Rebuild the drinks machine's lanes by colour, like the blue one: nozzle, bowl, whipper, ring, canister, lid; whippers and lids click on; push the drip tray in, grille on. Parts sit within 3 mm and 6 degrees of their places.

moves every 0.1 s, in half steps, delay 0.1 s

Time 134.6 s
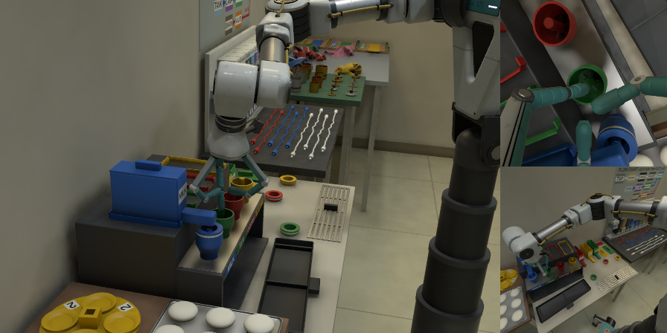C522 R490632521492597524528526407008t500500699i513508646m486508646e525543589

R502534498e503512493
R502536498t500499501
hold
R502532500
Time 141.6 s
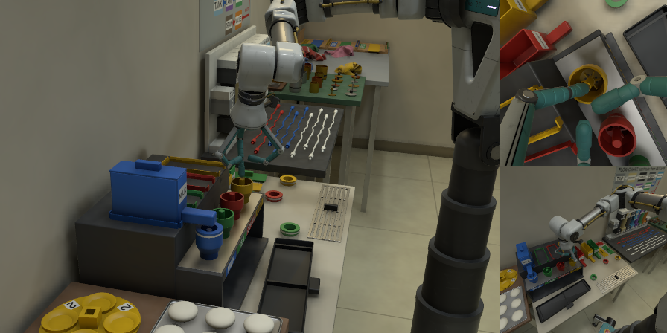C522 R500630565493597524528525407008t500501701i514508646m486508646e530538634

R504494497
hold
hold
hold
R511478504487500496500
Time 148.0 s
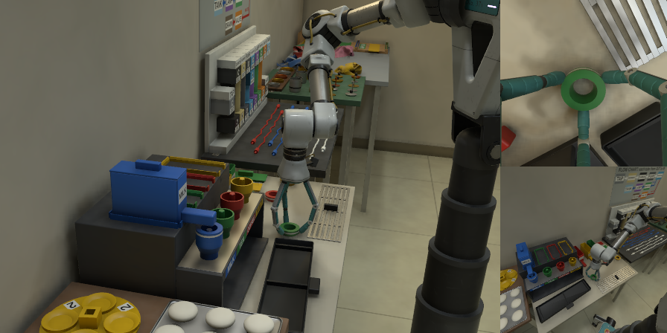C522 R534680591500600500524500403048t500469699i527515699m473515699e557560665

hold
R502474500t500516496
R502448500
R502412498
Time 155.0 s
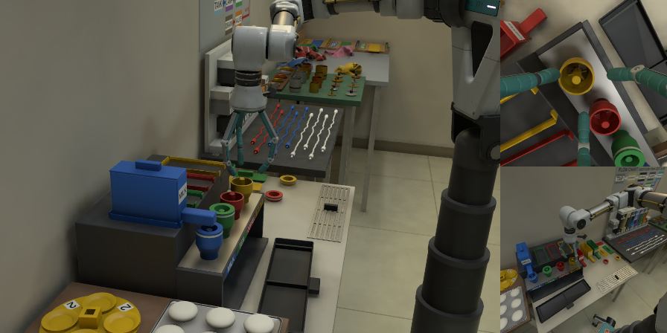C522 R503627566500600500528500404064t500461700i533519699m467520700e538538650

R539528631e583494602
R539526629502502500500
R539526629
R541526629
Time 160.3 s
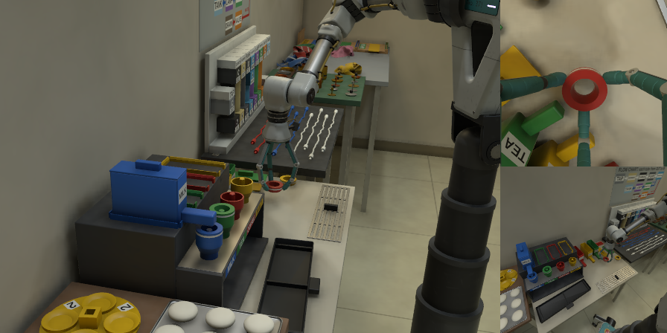C522 R524669641500600499524500403047t500471698i527517699m475515699e580540687

R472410397
R468420388502498498500
R467428380e429502461
R466432378e424498456
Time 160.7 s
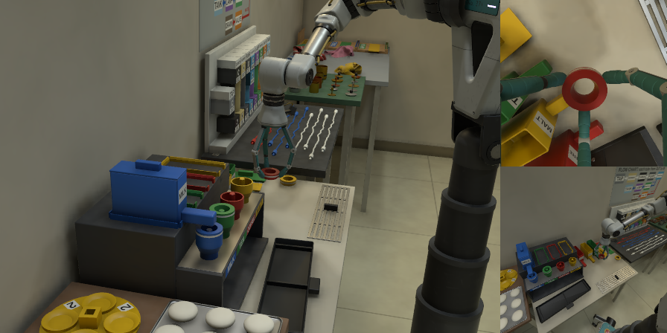C522 R519652623500600500525500403047t500471698i527516699m475515699e572539683

R468434376500498500500
R468434378
R466434378
R466434378500498500500
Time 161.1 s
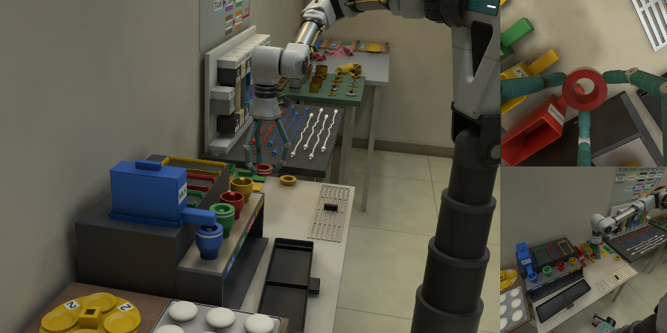C522 R513642603500600500526500403047t500471698i527516699m475515699e559539674

R466434376
R466434376
R466434378500498500500e427482418
R466434378
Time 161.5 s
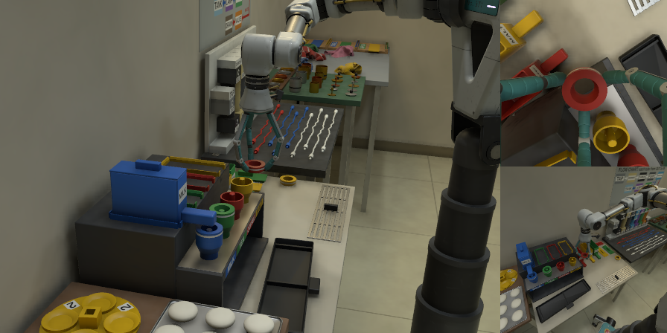C522 R507633585500600500526500404047t500471698i527516699m475515699e548539664

R466434378
R468436376
R468446374498498500500
R466464374e449490394
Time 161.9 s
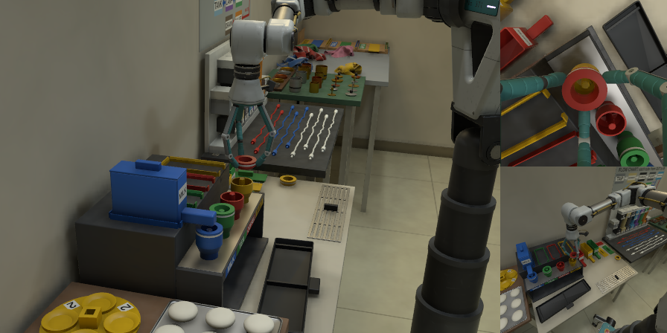C522 R500621563501600500527500404047t500471698i527516699m475515699e534535644

R470504386e458506398
R476544407e468522408
R486566439500498502500e485538442
R494566469e494536467
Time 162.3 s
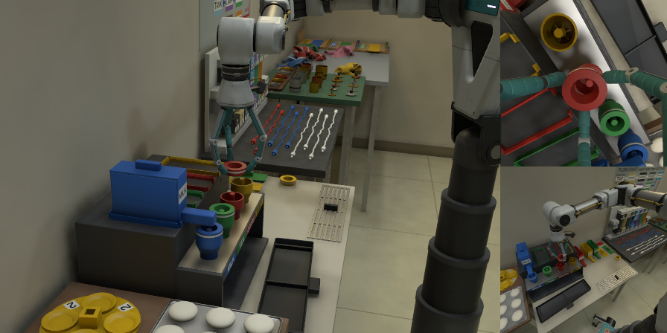C522 R495621546501600500528500404047t500471698i527516699m475515699e528536631

R500544488
hold
hold
R502500500
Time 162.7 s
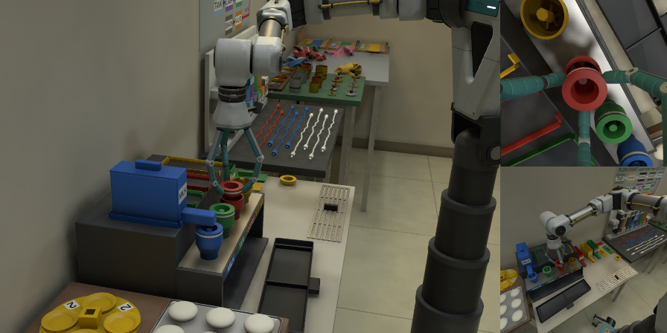C522 R494630542500600500529500404047t500471698i527516699m475515699e527540626

hold
hold
R502498502
R505500505500500498500
R505500507501500496500t501517496i475484491m523485492
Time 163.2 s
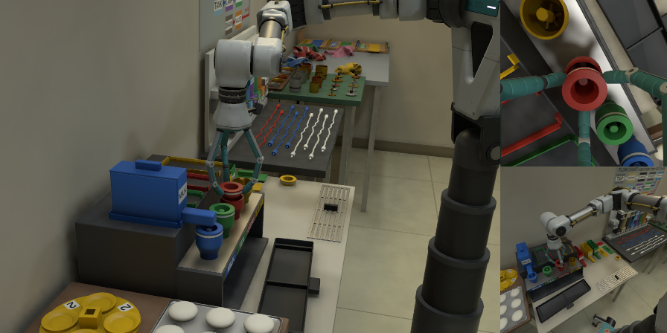C522 R494630542500600500529500404047t500471698i527516699m475515699e528540626

R505502507
R503506504
R504508501
R504510499
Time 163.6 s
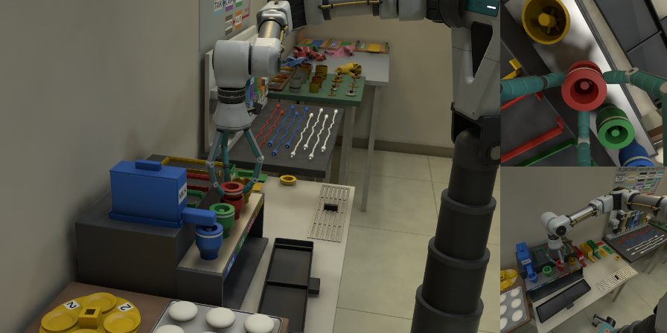C522 R494631544502600500529500404047t500470699i527516699m475515699e528541627

R504510497
R502510498
R502510498
R502508500
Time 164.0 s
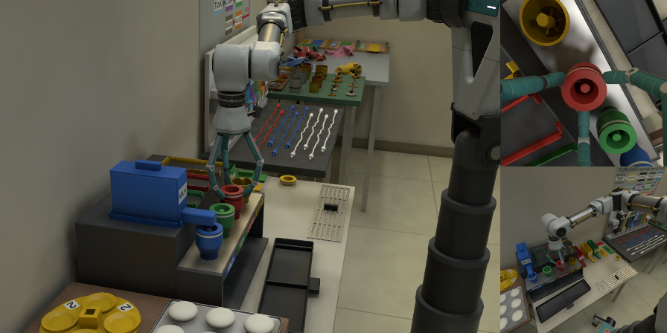C522 R494633544502600500529500404047t500470699i527516699m475515699e528542627

R504506499
hold
hold
Rt501516496i478485493m521488493
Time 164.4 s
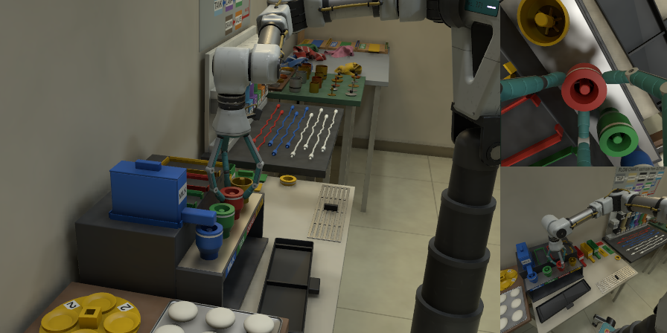C522 R495634544502600500529500404047t500470699i527516699m475515699e528542627

Rt500507499i490493498m510495498
Rt500499500i500501500m500500501
Ri500501500m499500500
Rt500499500i501501500m498501500
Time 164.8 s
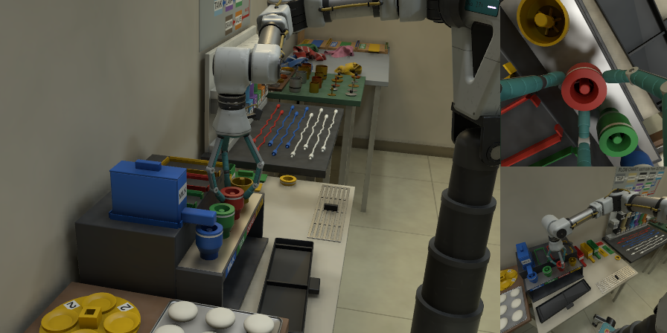C522 R495634544502600500529500404051t500468699i529517699m474516700e528542627

Rt500498500i501501500m498501500
R502498498t500496500i503502500m497502500
Rt500494500i505503500m494503500
Ri504502500
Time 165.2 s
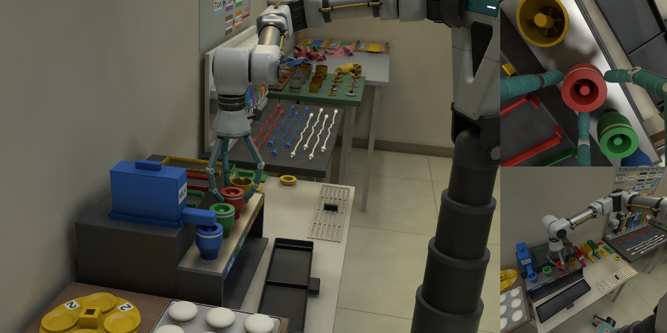C522 R495635544502600500529500404056t500465699i531518699m471517699e528543627

hold
hold
R502480500
R504458501500498500500
R510436520500496500500
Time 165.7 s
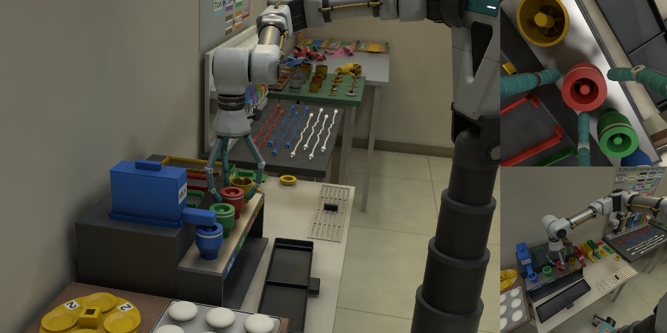C522 R494633544502600500529500404064t500462699i533520699m467519699e528541627

R520426549500492500500
R530442584500490500500
R537472609500488500500e543478608
R542504622500488500500e555492616
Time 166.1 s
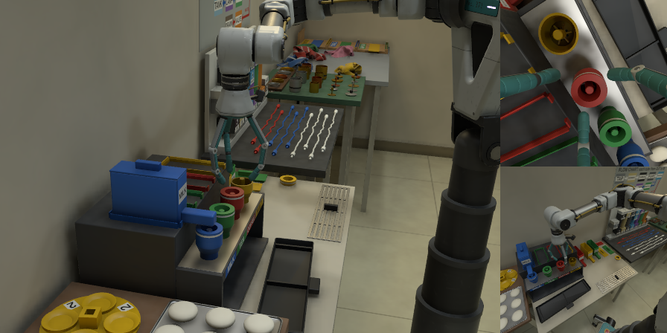C522 R497624550501600500532499405064t500462699i533520699m467519699e530537635

R543524626500488500500e563500614
R544534624500488500500e567506607
R546540623500488500500
R544540624500488500500
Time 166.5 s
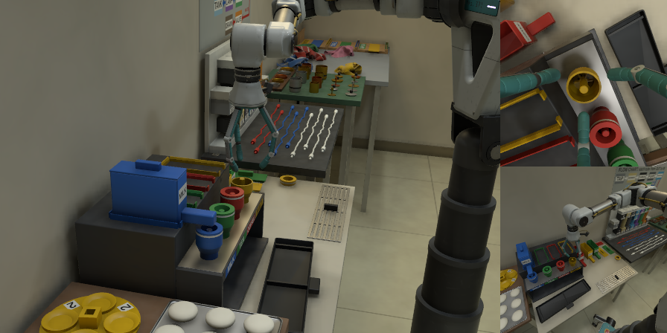C522 R503626571501600500539499408064t500462699i533520699m467519699e540536653

R545542626500488500500
R545540626502488500500
R544540624502488500500
R544538624502488500500
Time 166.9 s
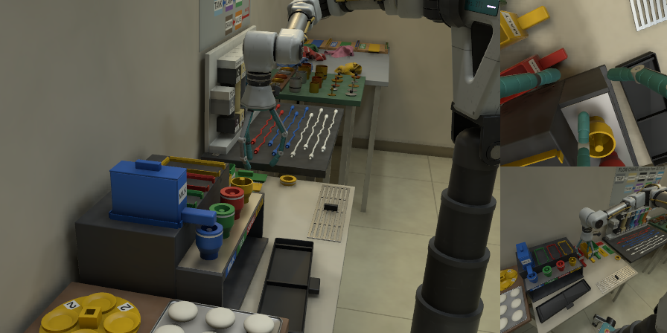C522 R510633592501600499545499411064t500462699i533520699m467519699e554538670

R544540624500488500500
R545540626500488500500
R545540626500488500500
R544540624500488502500
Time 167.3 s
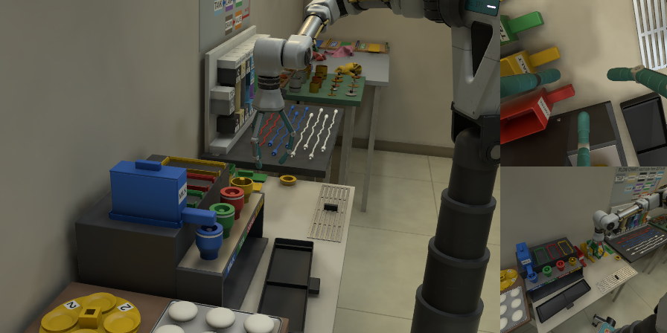C522 R517640613501600499551499414064t500462699i533520699m467519699e570537682

R544540624500488502500
R545540626500488502500
R543538626502488502500
R543538626502488502500
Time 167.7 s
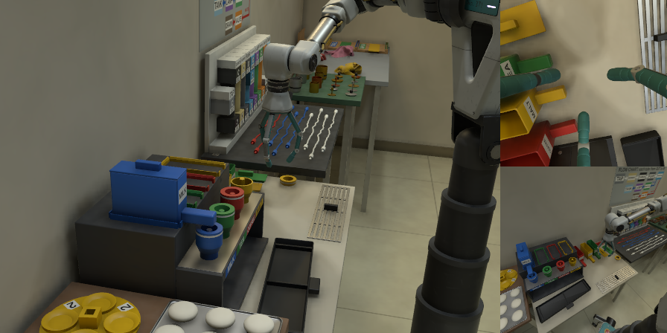C522 R525649637501600499558499418064t500462699i534520699m467519699e589534691

R545540626502488500500
R544544624500488500500
R542550620500488500500
R537562609500488502500
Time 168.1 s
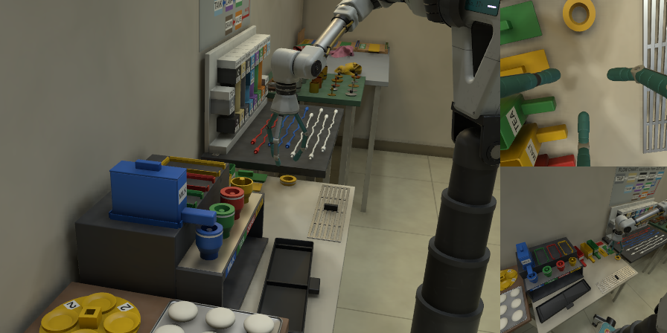C522 R532656658501600499563499423064t500462699i534520699m467519699e599530694

R533576596500488502500
R526578570502490502500
R517572544502492502500
R510550519
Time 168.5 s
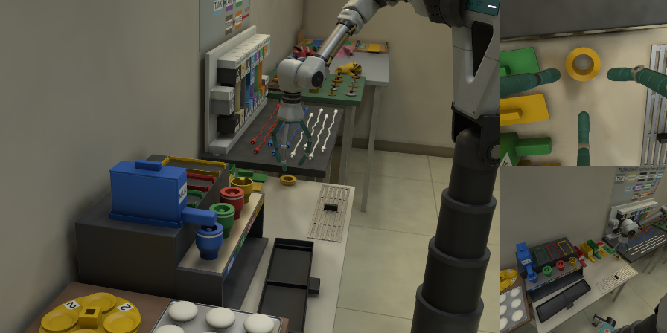C522 R537667672501600499568499426064t500462699i534520699m467519699e600530694

R505526505
R504508499
R502500500500500500500
hold
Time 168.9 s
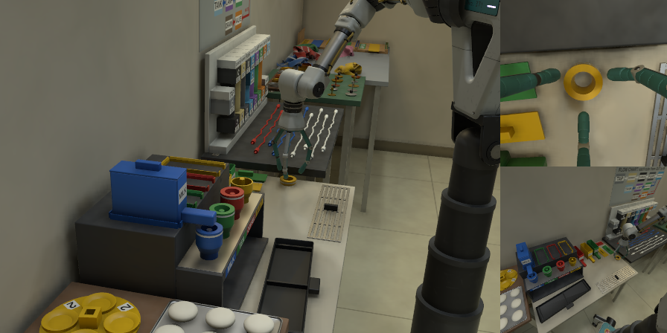C522 R538674674500600500569500428064t500462699i534520699m467519699e597532694

hold
hold
R502512498
R501526496
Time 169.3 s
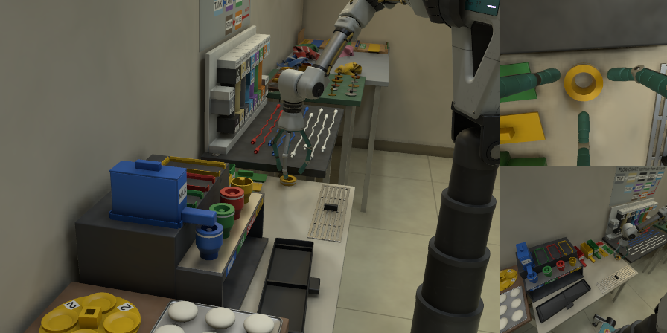C522 R538674675500600500569500428064t500462699i534520699m467519699e597532693

R501536496
R501532496
R504520497
hold
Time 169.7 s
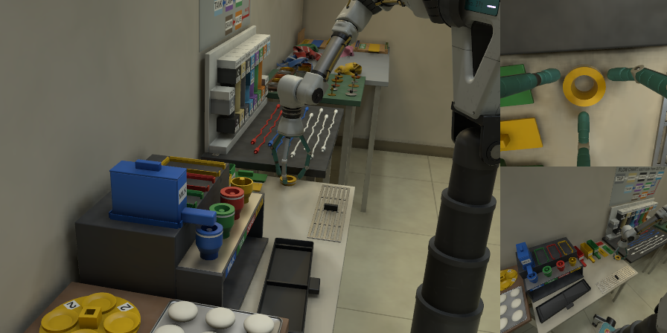C522 R537679674501600500569499428064t500462699i534520699m467519699e594535692

R504502497
hold
hold
hold
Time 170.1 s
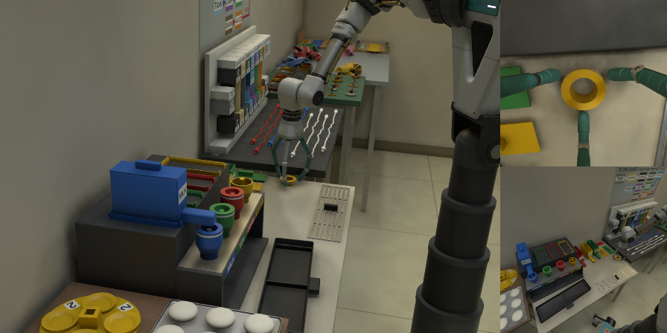C522 R538680674500600500569500428064t500462699i534520699m467519699e593536692

Rt500505500i496497500m505497500
Rt500510500i491494500m509494500
Rt500502500i496498499m504498499
Rt500508499i488493498m512493498
Rt500515496i480489494m520489494
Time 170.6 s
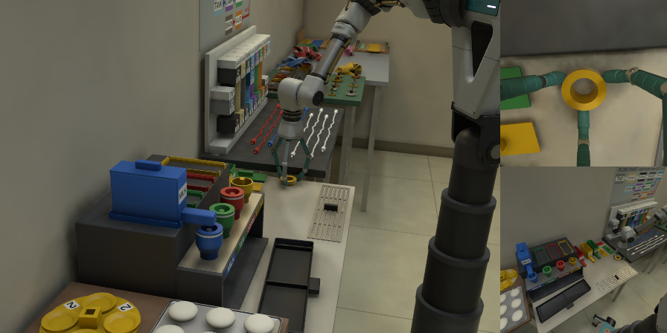C522 R538680674500600500569500428051t500468699i528516699m472516699e593536692

Rt500519495i476486493m524486493
Ri476487493
Rm524487492
Rt500516496
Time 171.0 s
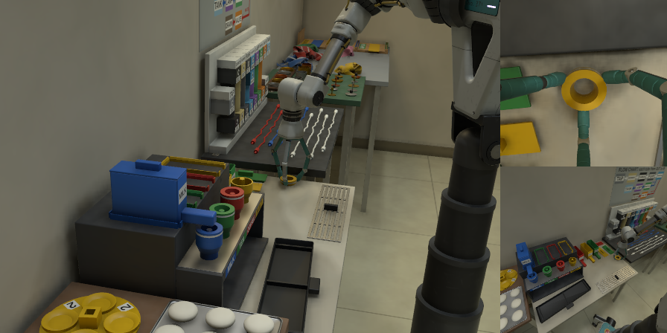C522 R538680674500600500569500428047t500470698i527515699m474515699e593536692

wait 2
R498476492
R496454480500504500500
R484436450500508500500
R477428421500510500500
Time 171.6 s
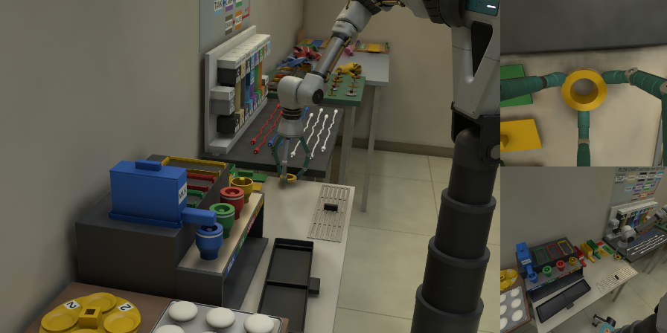C522 R537678673500600500569500428047t500470698i527515699m474515699e594534693

R468430398500512500500
R464430387500512500500
R463434381500514500500
R463436381500514500500
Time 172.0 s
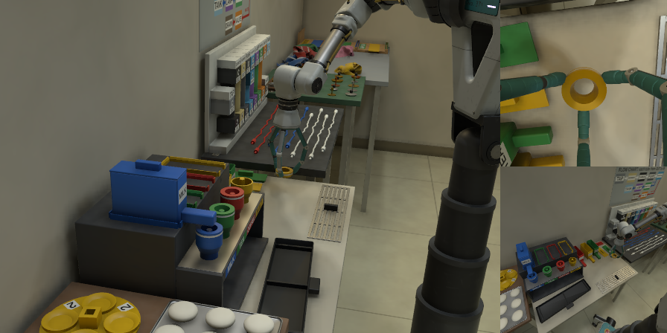C522 R532666659500600500564500423047t500470698i527515699m474515699e594534693

R462436379500514500500
R462436379500514500500
R462436379500514500500i475488492
R461436381500514500500e433512470
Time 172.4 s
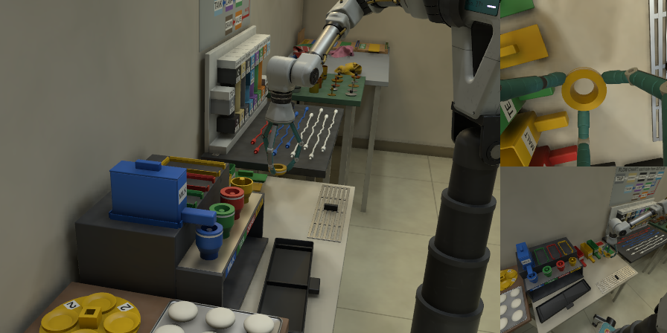C522 R525656639500600500558500418047t500470698i527515699m474515699e586536690

R462438379500514500500
R463438381500514500500
R462436379500514500500
R462436379500514500500
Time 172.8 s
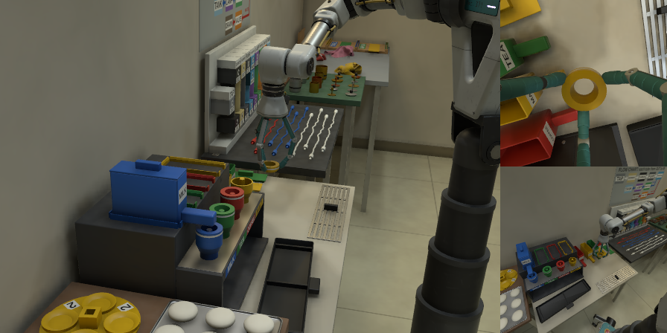C522 R519646620500600500551500414047t500470698i526516699m474515699e574539684

R462436379500514500500
R460436379500514500500t500515497m525488492
R463438381500514500500
R463438381500514500500e421494428
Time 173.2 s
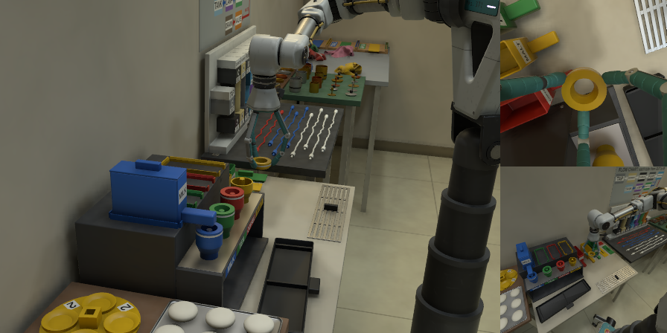C522 R512636600500600500543500410047t500470698i526516699m474515699e560541674

R462440379498514500500
R462444377500514500500
R462466379500514500500
R466490386500512500500
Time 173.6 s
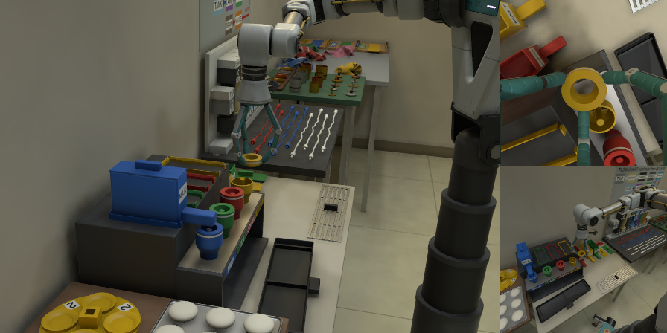C522 R504625578500600500535500406047t500470698i526516699m474515699e543541657

R476518417500510500500
R486534450498508500500
R495532476498506502500
hold
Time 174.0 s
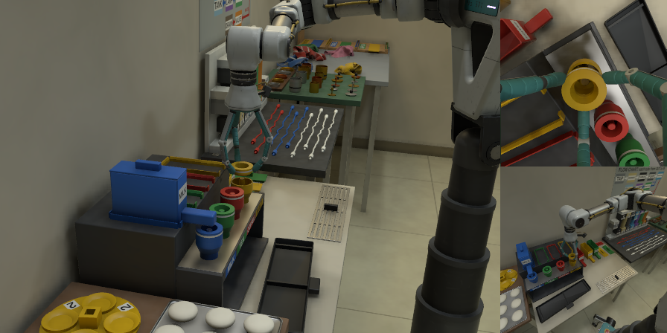C522 R500627565501600500530500405047t500470698i526516699m474515699e537543648

R502506498
hold
hold
hold
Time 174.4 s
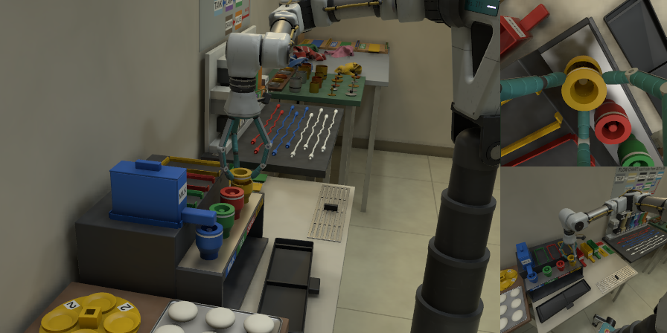C522 R499630564500600500528500404047t500470698i526516699m474515699e537545647

R504498501
R507500503
R509500506502500500500
R508502509m526489492
R507504505
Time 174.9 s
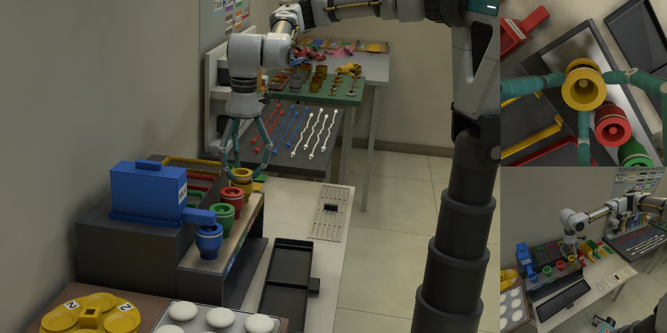C522 R500630565500600500528500404047t500470698i527516699m474515699e538545648

R504508501
R504508499
R502510500
R502510500
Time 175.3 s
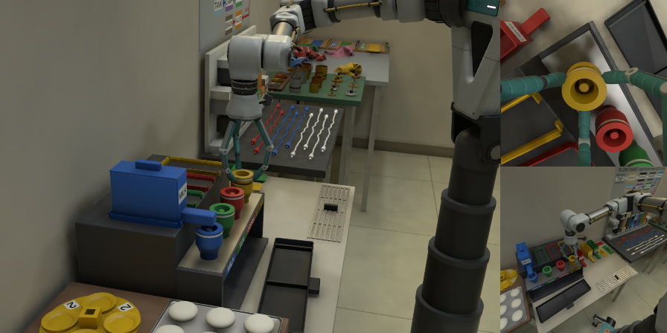C522 R500632566500600500528500404047t500471698i527516699m474516699e538545648

R502510498
R502508498
R502506498e500498502
hold
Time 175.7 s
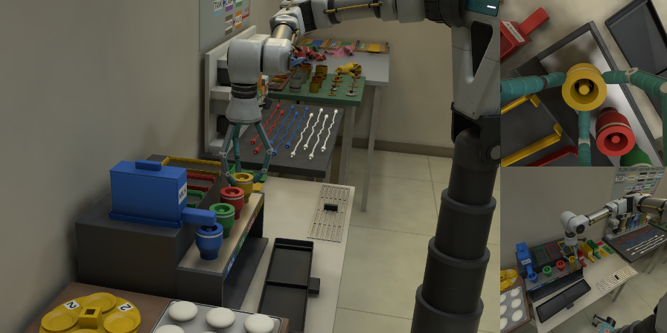C522 R500634566500600500528500404047t500471698i527516699m474516699e538546648

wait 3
Rt500507499i487494497m513494497
Rt500500501i500500501m500500501
Rt500499500i501500500m499500500
Rt500499500i501501500m499501500
Rt500498499i501501499m499501499
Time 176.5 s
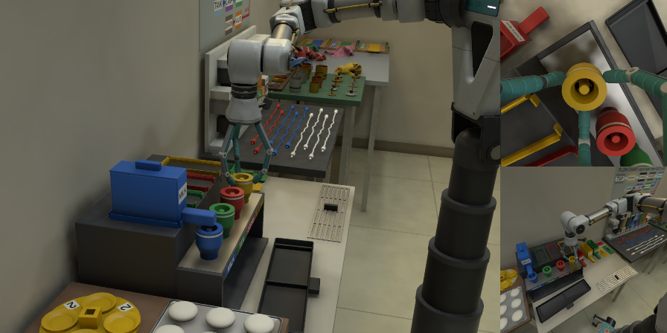C522 R500634566500600500528500404051t500469699i529516699m473517700e538546648

Rt500497500i502501500m498501500
Rt500491500i507504500m492504500
Rt500486501i512507501m487507501
Rt500484501i514508501m485508501
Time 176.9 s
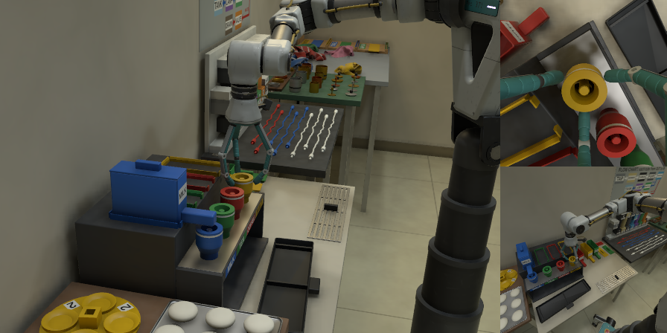C522 R500634566500600500528500404058t500465699i531518699m470518699e538546648

Rt500489501m490505500
hold
hold
R502484500
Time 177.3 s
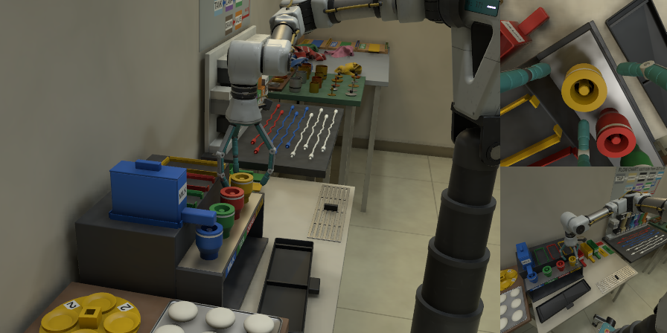C522 R500634566500600500528500404090t500448700i545526700m455526700e538546648

R502462500500502500500
R497438517500506500500
R490420545500512500500
R479428579500516500500
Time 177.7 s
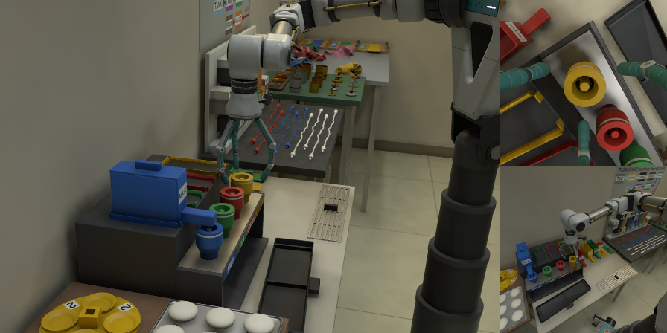C522 R500630566500600500527500404091t500448700i545526700m455526699e538544649

R472454607500520500500
R465484625500520500500e553478575
R465506633500520500500
R463518635500520500500
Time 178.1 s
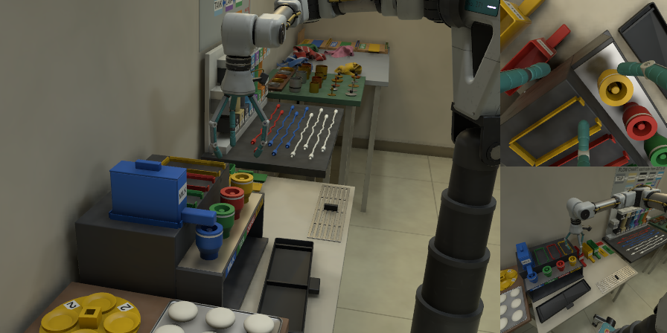C522 R495621582500600500518500402091t500448700i545526700m455526699e544539659

R465524635500522500500
R463524633502522500500
R463524633502522500500
R463526633502520502500
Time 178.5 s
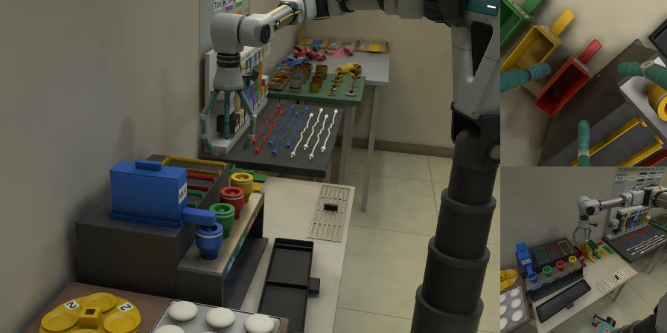C522 R489625605500600499505499400091t500448700i545526700m455526699e553538669

R465528633500520502500e537498532
R466538629500520502500e527498523
R467552623500520502500
R471574605500520500500
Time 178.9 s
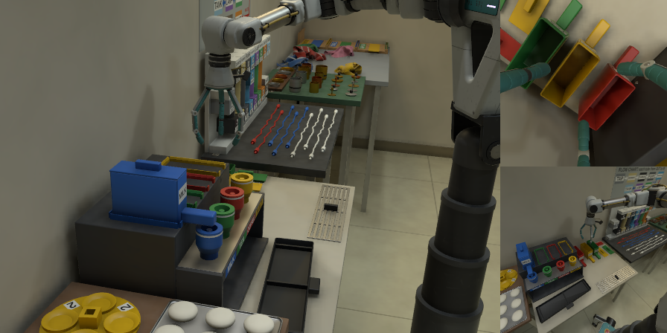C522 R483630627500600499494499400091t500448700i545526700m455526699e559538674

R477594584502520502500
R487598558502518502500
R494588532502516502500
R499562515
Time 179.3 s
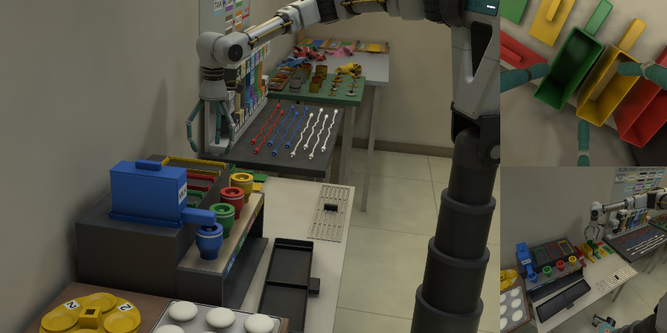C522 R478645642501600500482500402091t500448700i545526700m455526699e560542674

R501534504500506502500
hold
hold
hold
